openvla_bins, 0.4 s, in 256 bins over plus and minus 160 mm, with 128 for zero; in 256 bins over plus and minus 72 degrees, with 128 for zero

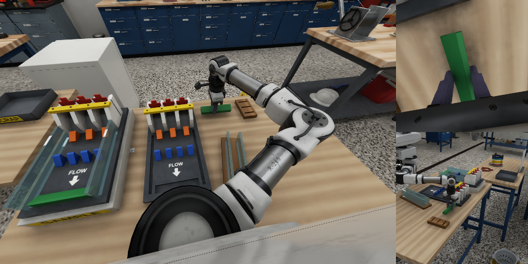R 82 -120 694, 0 62 79, -14 -78 61, 29. Base. Head -10 52. Camera 508, 0 -62 -78

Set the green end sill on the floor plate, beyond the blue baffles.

128 124 122 128 131 132 1 128 128 128 128 128
